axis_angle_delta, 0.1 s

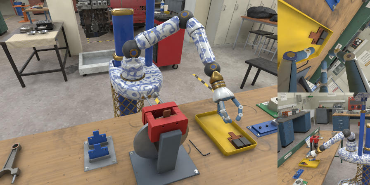R 562 330 94, 79 -1 -61, 61 -1 79, 40, tips 0 -37 146, 20 12 147, -22 13 147. Base. Camera 956 -216 608, -79 23 -56, 28 96 -1

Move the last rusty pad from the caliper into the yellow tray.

position: 0.6 -3.7 4.2; rotation: -0.05 1.00 -0.01 5.7; gripper: 2.5; thumb: 0.0 1.1 -0.3; index: -1.1 -0.7 -0.6; middle: 1.2 -0.7 -0.6
base: 0.0 0.0 0.0
